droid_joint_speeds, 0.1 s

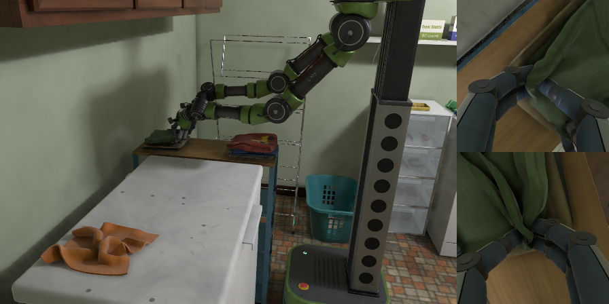R joints -4 41 45 56 -58 87, 789 -73 902, 34 18 -92, -27 -92 -28, 2, tips 0 -17 145, 12 3 146, -12 2 146. L joints -10 33 57 40 -34 122, 794 49 906, 42 -12 -90, 66 -64 39, 0, tips 0 12 144, 12 -4 146, -12 -6 146. Torso joints 673. Base. Camera 217 1648 1496, 19 -91 -36, -98 -21 2

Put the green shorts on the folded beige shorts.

[0.01, 0.07, -0.12, 0.00, -0.02, 0.02, 1.00, 0.000, 0.000, 0.000, 0.000, 0.000, 0.000, 0.000, 0.000, 0.000, -0.01, 0.03, -0.05, -0.04, -0.02, 0.04, 1.00, 0.000, 0.000, 0.000, 0.000, 0.000, 0.000, 0.000, 0.000, 0.000, 0.000, 0.000, 0.000, 0.00]
